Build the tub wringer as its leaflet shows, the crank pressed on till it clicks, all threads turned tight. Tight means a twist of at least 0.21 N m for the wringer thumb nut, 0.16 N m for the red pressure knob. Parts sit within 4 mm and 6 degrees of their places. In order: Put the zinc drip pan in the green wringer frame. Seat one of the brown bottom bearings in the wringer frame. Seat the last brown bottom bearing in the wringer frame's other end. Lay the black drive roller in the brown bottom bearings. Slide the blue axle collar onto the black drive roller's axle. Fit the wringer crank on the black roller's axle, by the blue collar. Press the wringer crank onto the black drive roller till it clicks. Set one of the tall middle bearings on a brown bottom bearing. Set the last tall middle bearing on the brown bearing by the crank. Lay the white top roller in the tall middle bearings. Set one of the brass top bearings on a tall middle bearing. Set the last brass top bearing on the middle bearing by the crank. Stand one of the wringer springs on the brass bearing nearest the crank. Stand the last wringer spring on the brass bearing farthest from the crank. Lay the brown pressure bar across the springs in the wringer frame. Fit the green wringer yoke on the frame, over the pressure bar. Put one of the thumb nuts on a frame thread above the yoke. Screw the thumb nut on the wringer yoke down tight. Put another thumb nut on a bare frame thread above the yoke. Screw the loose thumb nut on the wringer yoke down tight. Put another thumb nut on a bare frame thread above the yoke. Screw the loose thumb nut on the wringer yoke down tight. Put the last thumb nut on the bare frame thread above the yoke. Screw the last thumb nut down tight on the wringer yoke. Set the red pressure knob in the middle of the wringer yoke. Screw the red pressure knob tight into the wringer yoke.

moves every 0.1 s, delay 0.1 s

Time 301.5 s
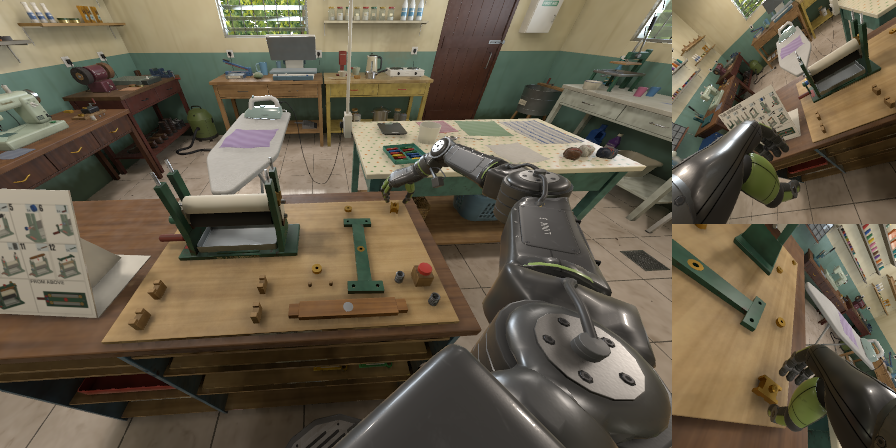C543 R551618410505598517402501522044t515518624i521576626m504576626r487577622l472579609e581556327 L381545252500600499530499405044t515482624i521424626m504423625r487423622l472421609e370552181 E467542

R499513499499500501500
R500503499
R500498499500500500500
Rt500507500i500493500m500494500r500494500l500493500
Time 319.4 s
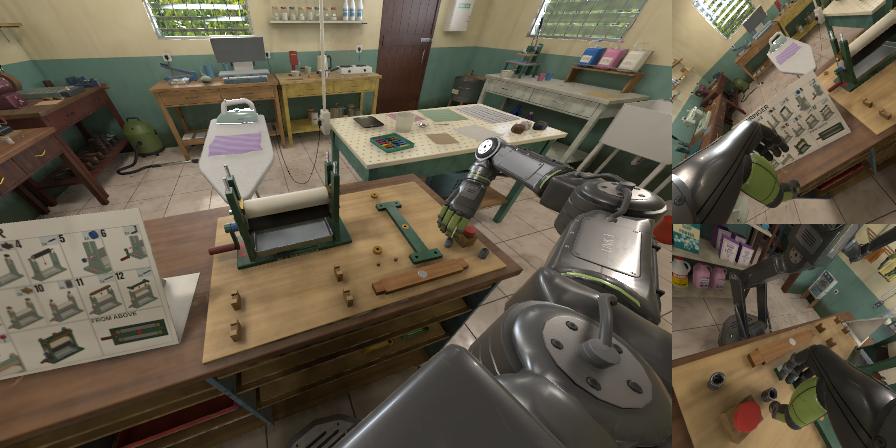C543 R584610364501600499432500427034t515522624i521572625m504571625r487572622l473574609e598554313 L381545252500600499530499405044t515482624i521424626m504423625r487423622l472421609e370552181 E467542

R499511499
R498515499
R498517499
R499516499
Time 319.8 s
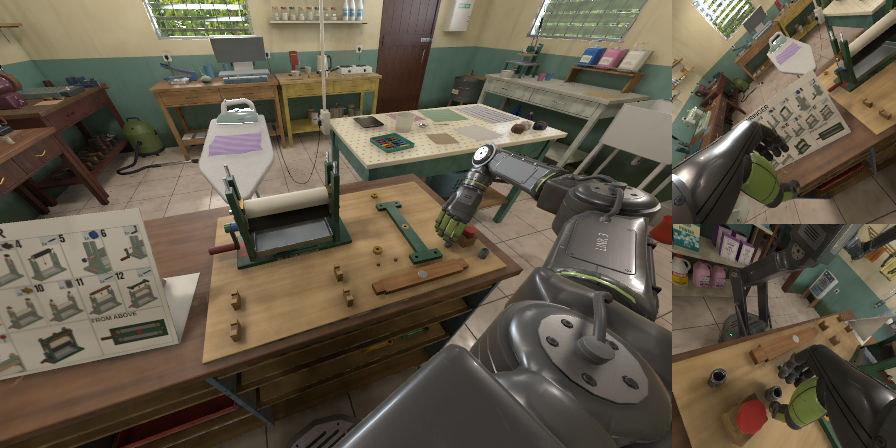C543 R584616364501600499432500426034t515522624i521572625m504571625r487572622l473574609e598554313 L381545252500600499530499405044t515482624i521424626m504423625r487423622l472421609e370552181 E467542

R499513498
R499507498
hold
R501499499
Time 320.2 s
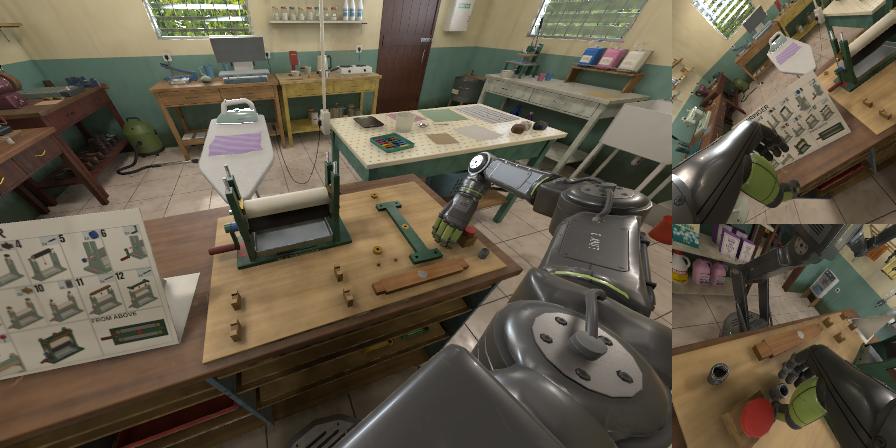C543 R583621363501600499432500426034t514523624i521572625m504571625r487572622l473574609e597555314 L381545252500600499530499405044t515482624i521424626m504423625r487423622l472421609e370552181 E467542

Rt501506500i500495500m500495500r500494500l500494500
Rt501512500i500489500m500489500r500488500l500488500
Ri500489500m500489500r500488500l500488500
Rt500501500i500499500m500501500r500496500l500496500
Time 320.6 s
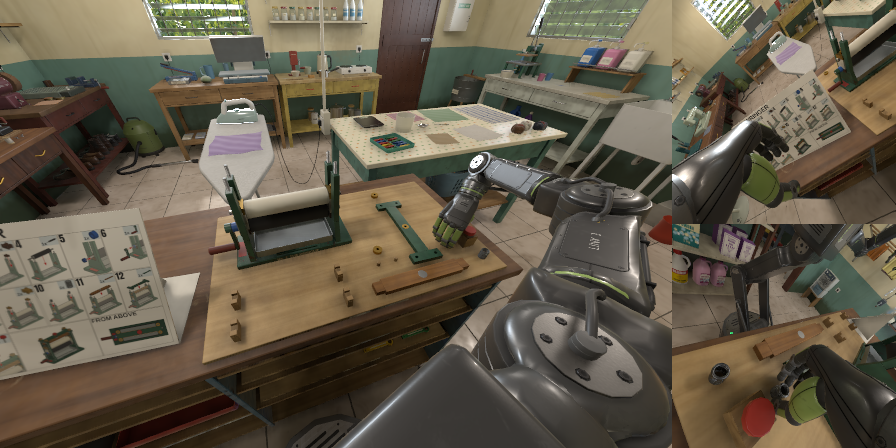C543 R584621363501600499432500426019t515530624i521564625m504564625r487563622l472565609e597555314 L381545252500600499530499405044t515482624i521424626m504423625r487423622l472421609e370552181 E467542

Rt500504498i500500499m500501499r500498500l500498500
Rt500507497i500499499m500500499
Rt500508498i500496499m500496500r500498500
Rl500498500
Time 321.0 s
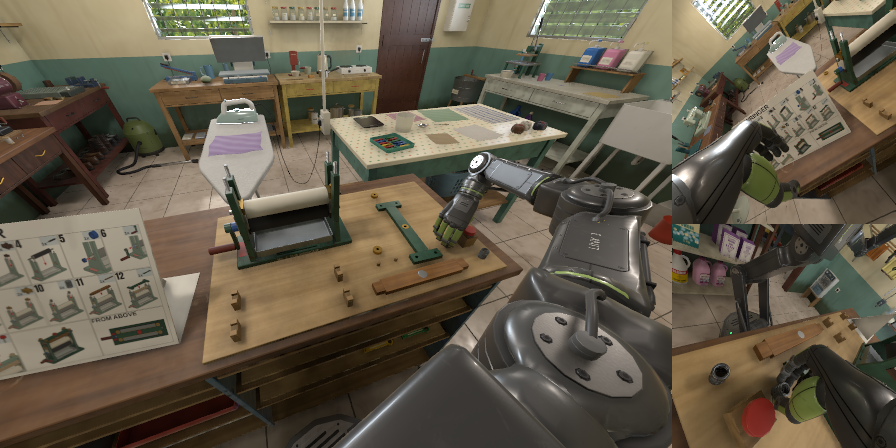C543 R584621363501600499432500427015t515534623i521563625m504565625r487560622l473562609e597555314 L381545252500600499530499405044t515482624i521424626m504423625r487423622l472421609e370552181 E467542

Rt500502500i500498500l500499500
hold
Rt500503499m500498499
Rt500504499m500498499r500499500l500499500 E502500
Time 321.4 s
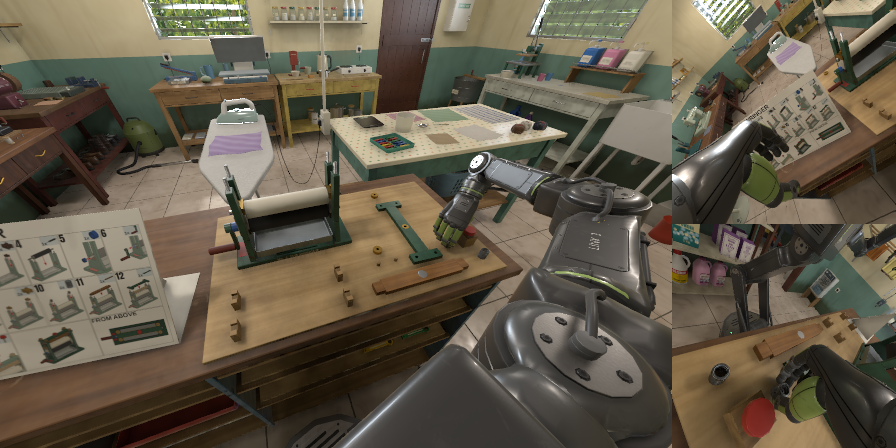C543 R584621363500600499432500427015t515533624i521562625m504563626r487559622l473560609e597555314 L381545252500600499530499405044t515482624i521424626m504423625r487423622l472421609e370552181 E467542

E518500
E542500
E563500
E565500
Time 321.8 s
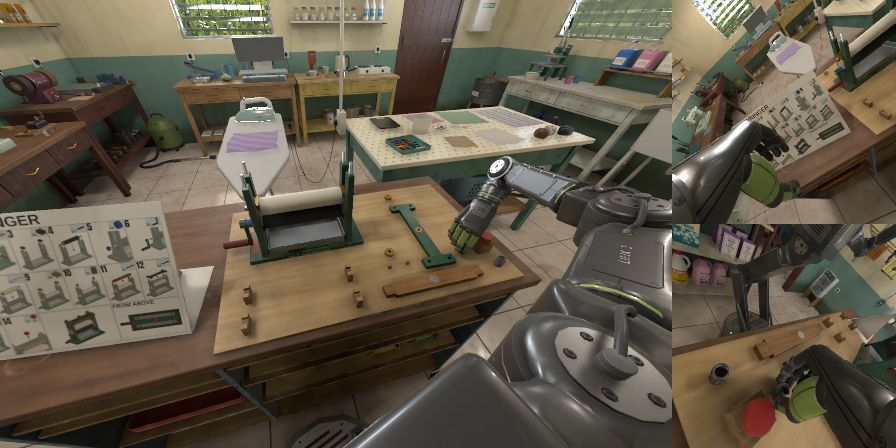C543 R597621354500600499425500434014t515533624i521562625m504563625r487558622l473560609e605555304 L384545263500600499521499402044t515482624i521424626m504423625r487423622l472421609e366552194 E473542

E546500
hold
hold
hold
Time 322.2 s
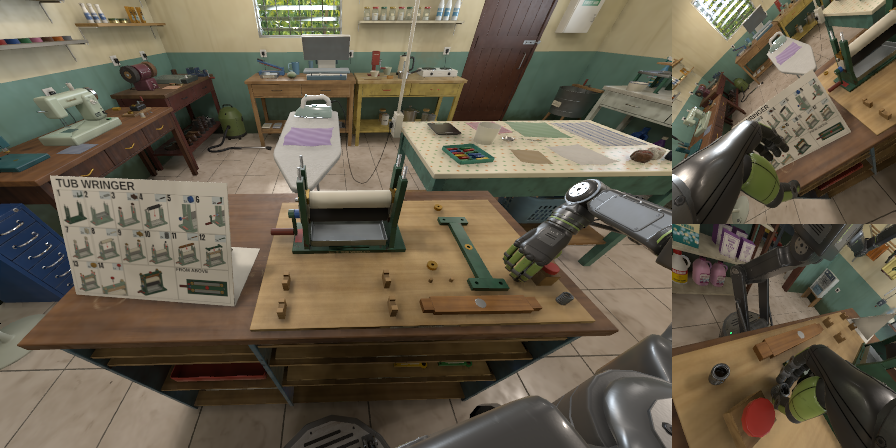C543 R619621332500600499414500449015t515533624i521562625m504563625r487558622l473559609e618555281 L393545284500600499502499400044t515482624i521424626m504423625r487423622l472421609e362552219 E484542

hold
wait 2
R498488500
R493478501
R478474504502501500500
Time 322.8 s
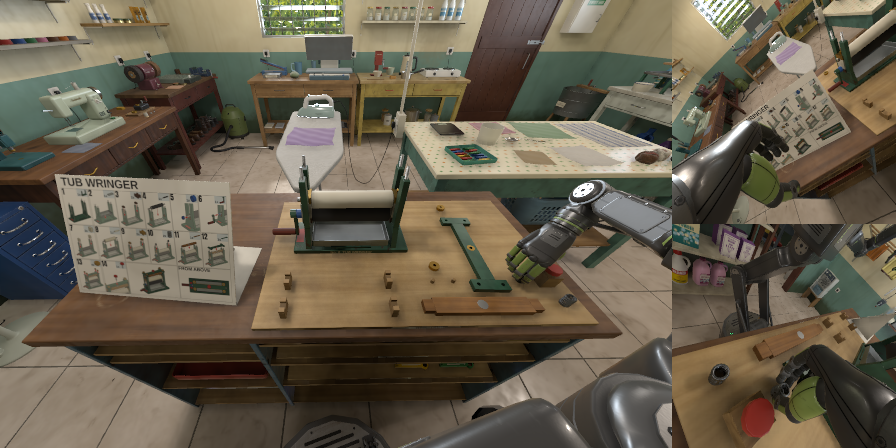C543 R620619332500600499414500450015t515533624i521562625m504563625r487558622l473559609e619555280 L394545284500600499501499400044t515482624i521424626m504423625r487423622l472421609e362552220 E484542

R462475506503503500500
R453475508503504501500
R451476509503504501500
R450476509504503501500t501505499i500497500m500497499
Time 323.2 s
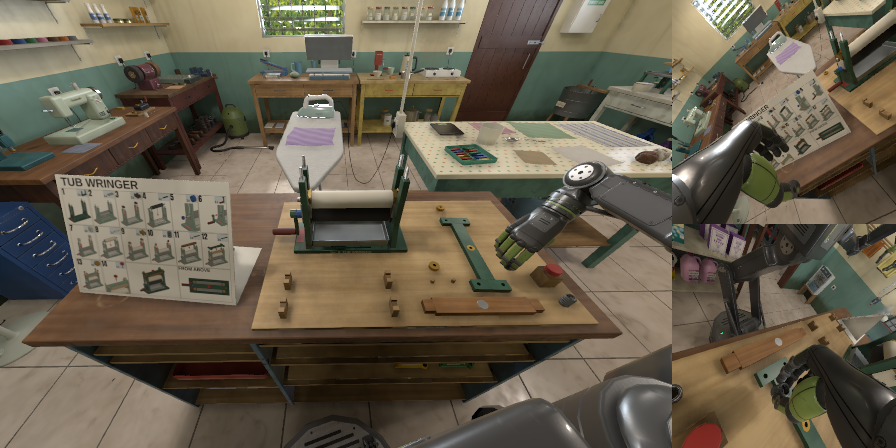C543 R606609335500600502412501453015t515533624i521562625m504564625r487558622l473559609e620553277 L394545284500600499501499400044t515482624i521424626m504423625r487423622l472421609e362552220 E484542

R449476509504503501500t501506498i499497499
R450476509504504501500m500496499
R450476509504504501500t500505499
R450476509504504501500t500506499i500497499
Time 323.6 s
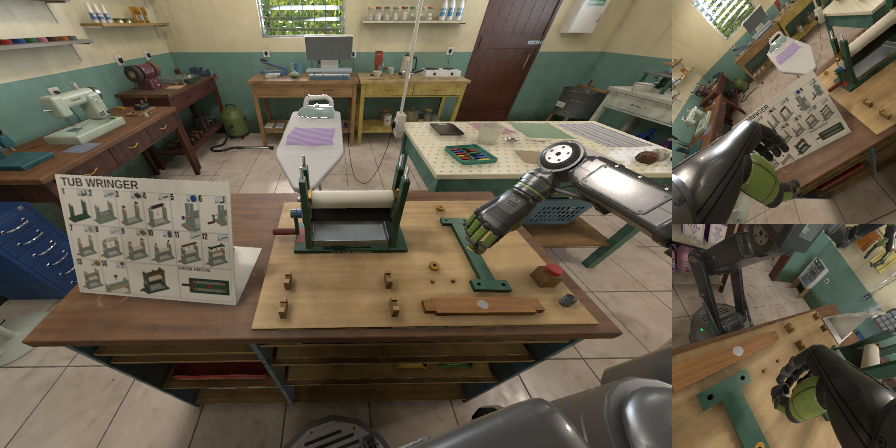C543 R584599340500600508410504457014t516534623i521562625m504563625r487558622l473559609e620553278 L394545284500600499501499400044t515482624i521424626m504423625r487423622l472421609e362552220 E484542

R450476509503504502500t500505499
R451476509503504502500t500504499i500498500e489492518
R450476509504503501500e488490519
R451476509504503501500t499504499e486489521
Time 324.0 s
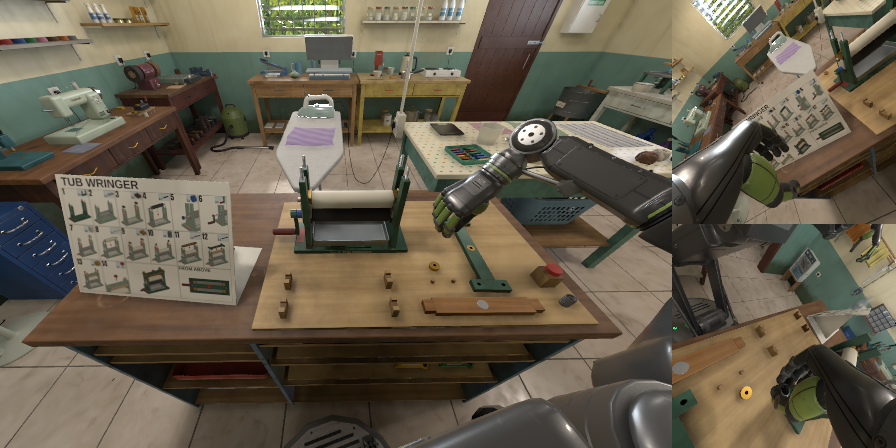C543 R563590344500599513407505463014t516533624i521562625m504563626r487558622l473559609e616551285 L394546284500600499501499400044t515482624i521424626m504423625r487423622l472421609e362552220 E484542

R451477509504504501500
R450476509504504501500
R450477508504504501500
R451476508504504501500
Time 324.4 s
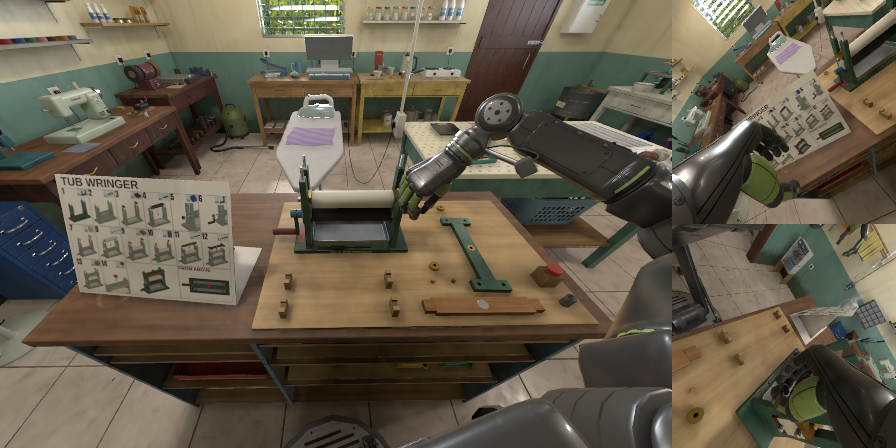C543 R542580349500598518405506469014t515533624i521562625m504563625r487558622l473559609e609546295 L394545284500600499501499400044t515482624i521424626m504423625r487423622l472421609e362552220 E484542

R451476509504503501500
R451476509504503501500e470483524
R451476509504504501500e468481522
R451477511502505501500e463482522
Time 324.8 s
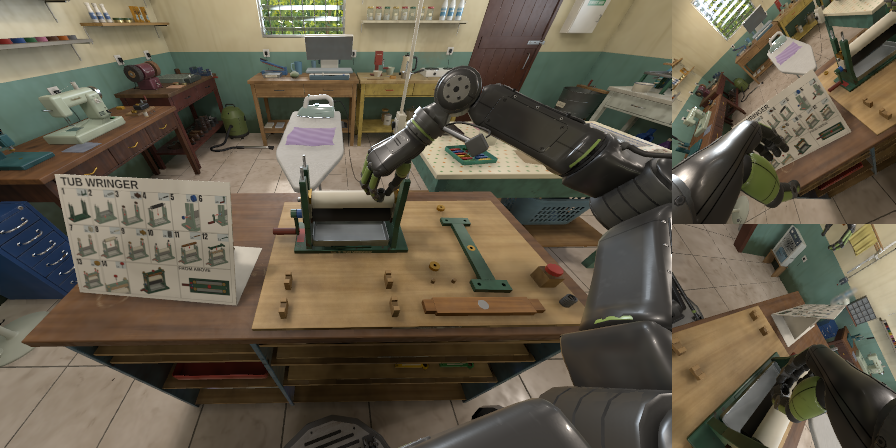C543 R520570354501597524404507474014t515533624i521561625m504563625r487558622l473559609e597540306 L394545284500600499501499400044t515482624i521424626m504423625r487423622l472421609e362552220 E484542

R452478513499506501500t500506498e459484521
R452478517496507501500t500507498m500496498e452484521
R453479520492508502500i500497499e446485519
R455480523489509502500r500499500e440487516
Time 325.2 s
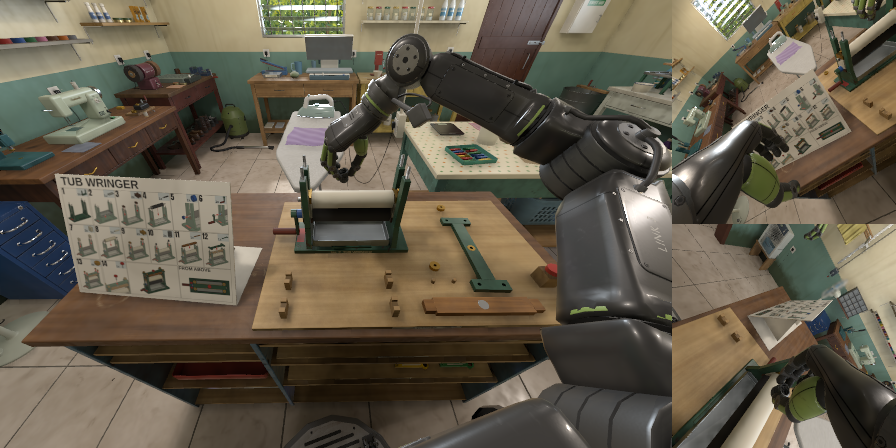C543 R499561360502598522402506483014t515533624i521562625m504563625r487558622l473559609e579532316 L394545284500600499501499400044t515482624i521424626m504423625r487423622l472421609e362552220 E484542

R458482524487510502500e435490512
R464489520488509502500t500507498e440494507
R473499515491507501500
R487510509495504501500
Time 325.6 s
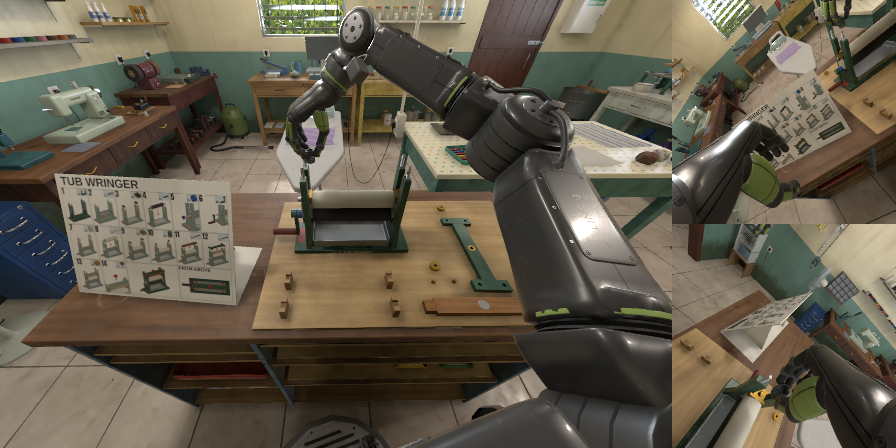C543 R481554369501600503400502496013t515533624i521561625m504563625r487557622l473559609e553528321 L394545284500600499501499400044t515482624i521424626m504423625r487423622l472421609e363552220 E484542

R498517503t500506499
R503513500t499505499i500498500
hold
Rm501497499
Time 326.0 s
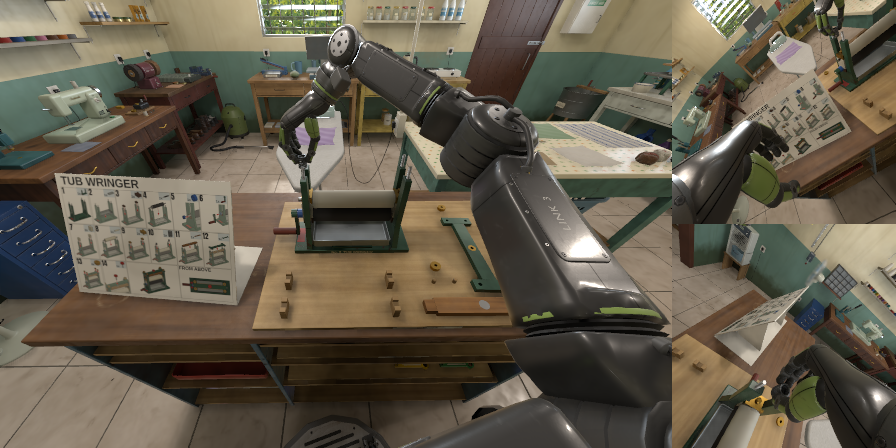C543 R477559372501600499400501499014t515533624i521561625m504563625r487557622l473559609e548531322 L394545284500600499501499400044t515482624i521424626m504423625r487423622l472421609e363552220 E484542

R501499498t500505499
hold
hold
hold
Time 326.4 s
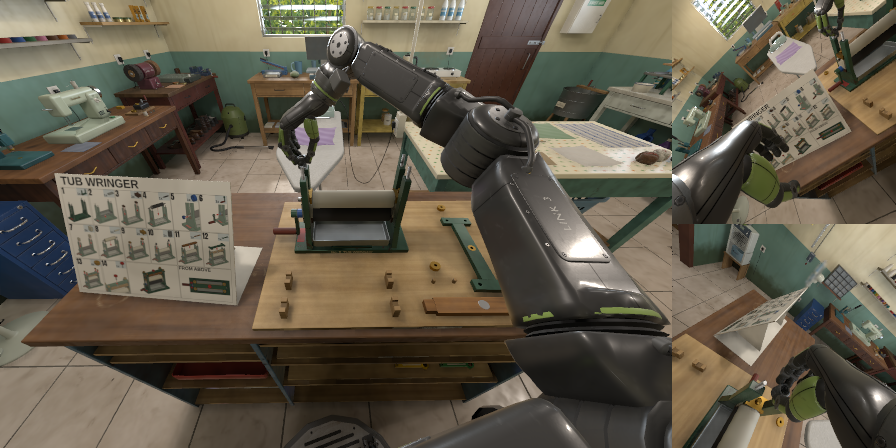C543 R477559372501600499400501499014t515533624i521561626m504563625r487557622l473559609e548531322 L394545284500600499501499400044t515482624i521424626m504423625r487423622l472421609e363552220 E484542

hold
R502499499
R503499499
hold
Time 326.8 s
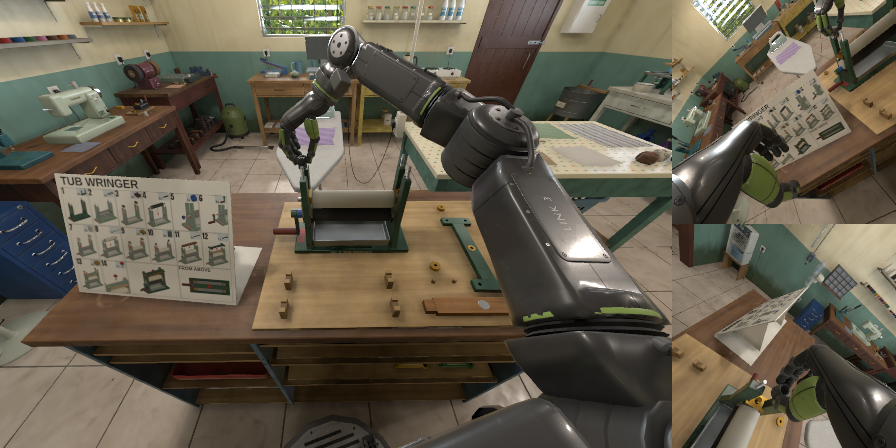C543 R477559372501600499400501499014t515533624i521561626m504563625r487557622l473559609e548531322 L394545284500600499501499400044t515482624i521424626m504423625r487423622l472421609e363552220 E484542

hold
hold
R501508498
R499517498501500499500
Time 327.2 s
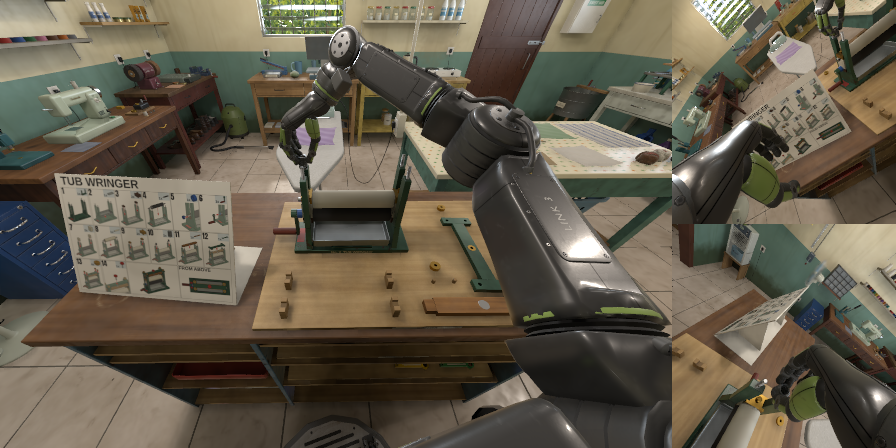C543 R477559372501600499400501499014t515533624i521561626m504563625r487557622l473559609e549531322 L394545284500600499501499400044t515482624i521424626m504423625r487423622l472421609e363552220 E484542

R500522498
R501523498
R503521499
R505516499e505505502
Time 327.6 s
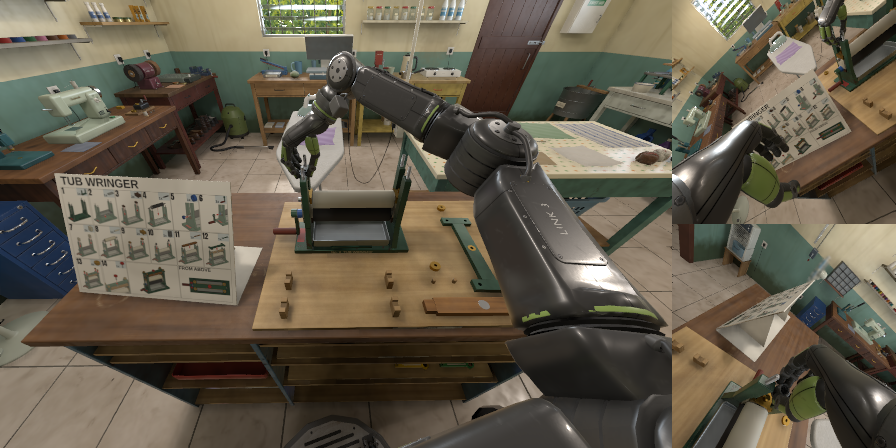C543 R477569371502600500400502499014t515533624i521561626m504563625r487558622l473559609e551535323 L394545284500600499501499400044t515482624i521424626m504423625r487423622l472421609e363552220 E484542

R506513500t501506498i500498499r501497499
R505510499t501507498
R504510499t501508498r501495498l500499500
R504509500i500497499
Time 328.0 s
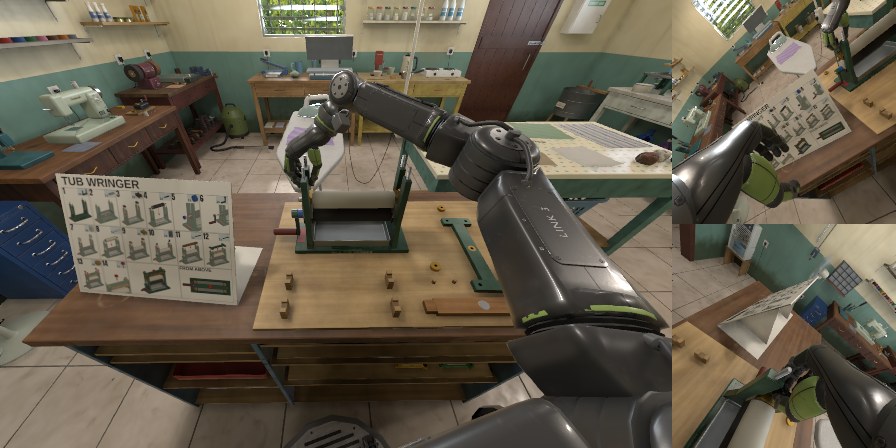C543 R478575371502600500400502499014t515533624i521561625m504563625r488560623l473560609e554538323 L394546284500600499501499400044t515482624i521424626m504423625r487423622l472421609e363552220 E484542

R504506500m500496499
hold
hold
Rt500505499m500497499r500497499
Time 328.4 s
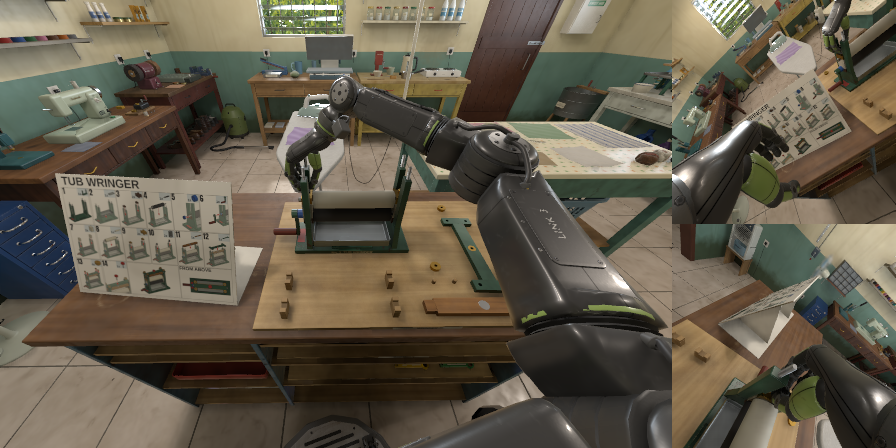C543 R478577371501600500400501498013t515534624i521561625m504563626r488560622l472560610e555539324 L394545284500600499501499400044t515482624i521424626m504423625r487423622l472421609e363552220 E484542

Rt500502500i500499500m500499500r500499500
Rt500499500i500501500m500501500r500501500l500501500
Rt500497500i500504500m500503500r500503500l500503500
Rt500495500i500505500m500505500r500504499
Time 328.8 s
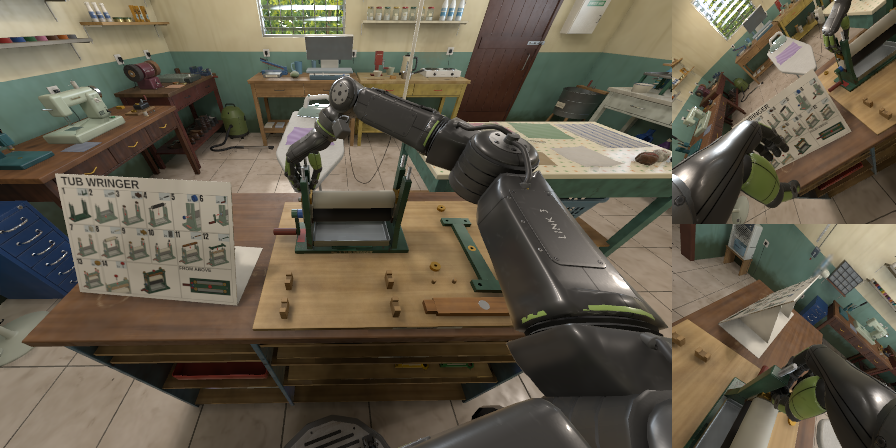C543 R478577371502600500400502498016t515532625i521562625m504564626r487562623l472561610e555539324 L394545284500600499501499400044t515482624i521424626m504423625r487423622l472421609e363552220 E484542

Rt500492500i500507500m500507500r501507499l500508500
Rt500494500m500504500r501507499l500508500
Rr500506499l501510499
Rm500499499r500502500l500504499
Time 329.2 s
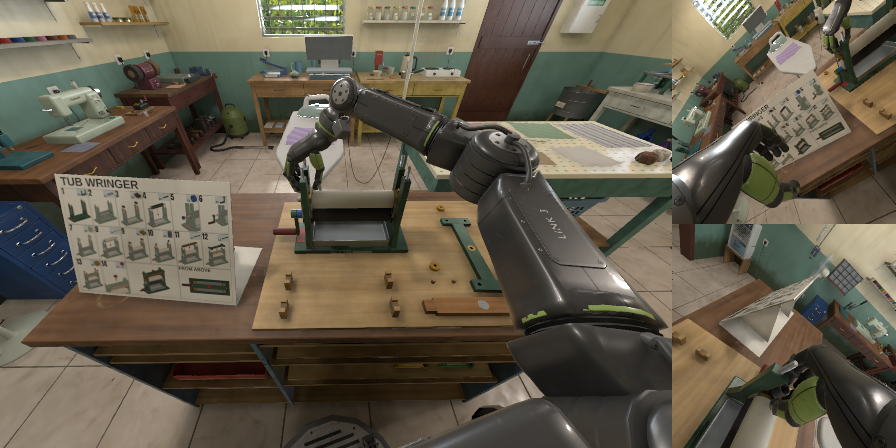C543 R478578371502600500400502499030t515525625i521569625m504570626r488570622l472570610e555539324 L394545284500600499501499400044t515482624i521424626m504423625r487423622l472421609e363552219 E484542

L501499499
Rr500499500
hold
hold
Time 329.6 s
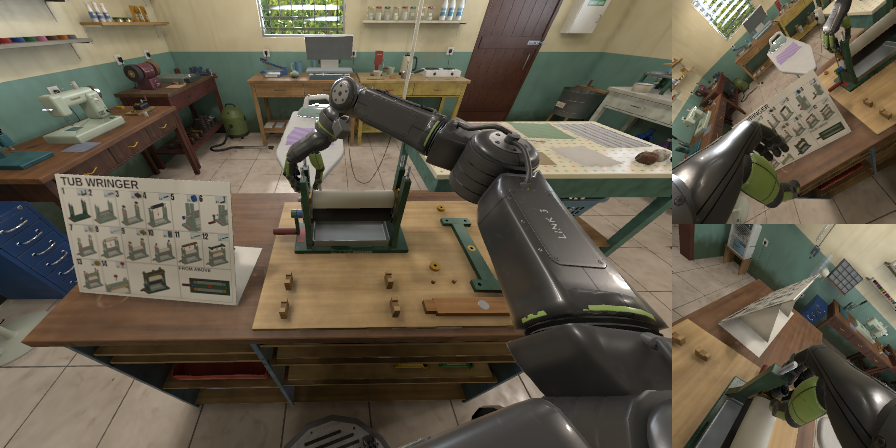C543 R478578371502600500400502499030t515524625i521570625m504569625r488570622l473572609e555539324 L394545284500600499501499400044t515482624i521424626m504423625r487423622l472421609e363552219 E484542

hold
hold
R501499499
hold
R501499499
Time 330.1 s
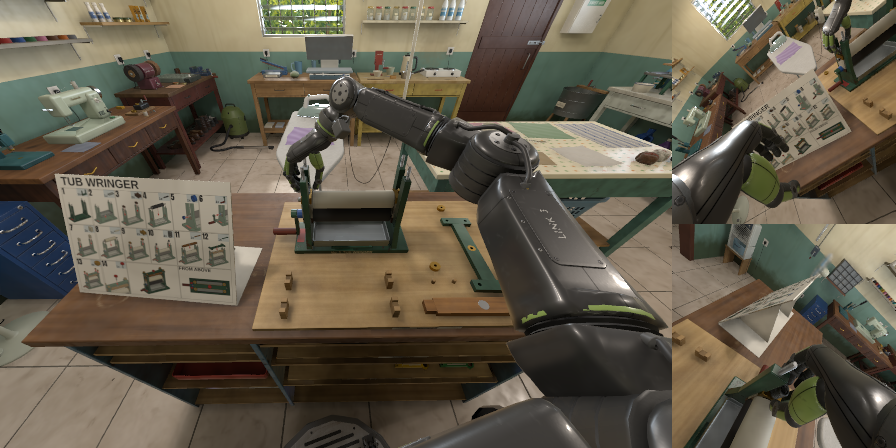C543 R478577371502600500400502499030t515524625i521570625m504569625r488570621l473572609e555539324 L394545284500600499501499400044t515482624i521424626m504423625r487423622l472421609e363552219 E484542

hold
R501499499
R501497499t500498500i500502500m500502500r500502500l500502500
R501488499
R501477499
R501468499
R502463498500501500500
